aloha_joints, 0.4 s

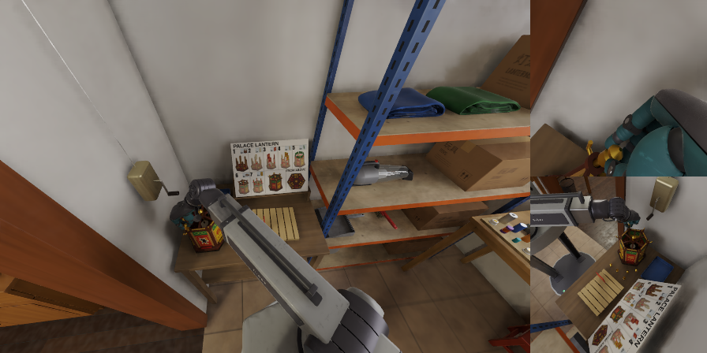R joints -40 93 57 30 -70 -55, 441 461 226, 0 0 -100, -1 100 0, 2, tips 14 40 121, 24 62 123, 5 53 120, -8 28 66, -17 31 57. Torso joints 697. Base. Camera 35 166 880, 71 -5 -70, -7 -100 0
[-0.705, 1.626, 0.057, 0.519, -1.221, -0.954, 0.03, 0.014, 0.040, 0.121, 0.024, 0.062, 0.123, 0.005, 0.053, 0.120, -0.008, 0.028, 0.066, -0.017, 0.031, 0.057, 0.697, 0.000, 0.000, 0.000]

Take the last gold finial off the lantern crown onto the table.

[-0.705, 1.650, 0.058, 0.515, -1.243, -0.941, 0.00, 0.019, 0.060, 0.111, 0.021, 0.045, 0.117, 0.006, 0.050, 0.119, -0.008, 0.028, 0.063, -0.017, 0.031, 0.058, 0.697, 0.000, 0.000, 0.000]
